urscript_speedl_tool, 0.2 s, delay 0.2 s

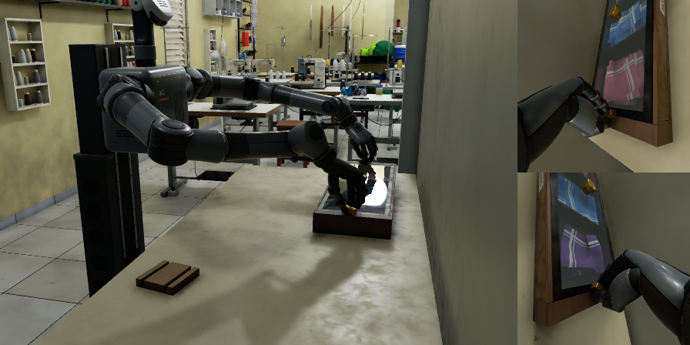R 235 427 1242, 16 94 -30, 87 1 49, 8, tips 18 31 123, 24 54 124, 6 56 124, -13 53 121. L 386 427 1773, 30 94 18, -47 -2 88, 8, tips 15 -34 123, 24 -56 124, 6 -60 124, -13 -54 121. Base. Camera 501, 0 26 97, 100 1 0

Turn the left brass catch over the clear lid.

speedl(in_tool([0.000, 0.013, 0.000, 0.28, 0.02, 0.69]), a=5) # right
rq_move(255) # right
set_thumb([0.000, 0.000, 0.000]) # right
set_index([0.000, 0.000, 0.000]) # right
set_middle([0.000, 0.000, 0.000]) # right
set_ring([0.000, 0.000, 0.000]) # right
speedl(in_tool([-0.003, -0.016, 0.000, -0.26, -0.01, -0.68]), a=5) # left
rq_move(255) # left
set_thumb([0.000, 0.000, 0.000]) # left
set_index([0.000, 0.000, 0.000]) # left
set_middle([0.000, 0.000, 0.000]) # left
set_ring([0.000, 0.000, 0.000]) # left
set_base([0.000, 0.000, 0.00])
